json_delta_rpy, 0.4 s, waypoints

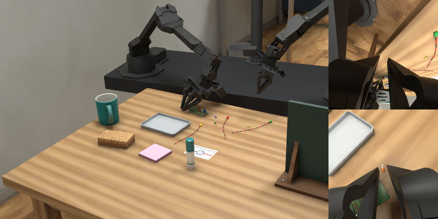R 408 -73 14, 44 -42 -80, -70 -71 -1, 16. L 298 177 74, 16 -37 -91, 96 25 7, 16. Camera 1861 679 791, -78 -45 -43, -47 88 -7

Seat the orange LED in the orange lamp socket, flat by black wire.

{"right": {"position": {"x": 0.8, "y": -0.9, "z": -1.3}, "rotation": {"roll": -0.1, "pitch": -0.2, "yaw": 0.3}, "grip": 0.18}, "left": {"rotation": {"roll": -0.1, "pitch": 0.1, "yaw": 0.0}}}
